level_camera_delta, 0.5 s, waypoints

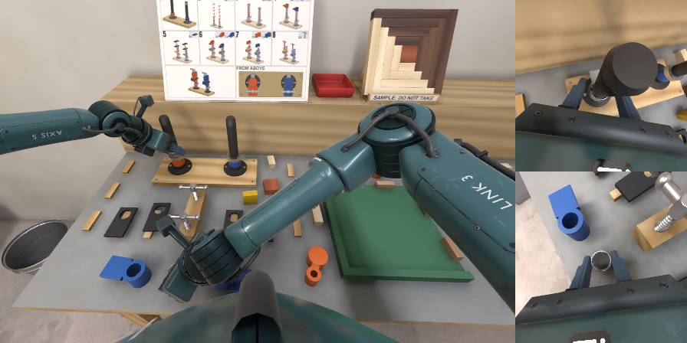R -175 473 184, -56 80 21, 36 1 93, 35. L -252 399 513, 27 80 54, 89 0 -45, 53. Base. Head 0 44. Camera 494, 0 69 72, 100 0 0

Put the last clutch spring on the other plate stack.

R510427524500507500492 L483468436500520500503 B500500500
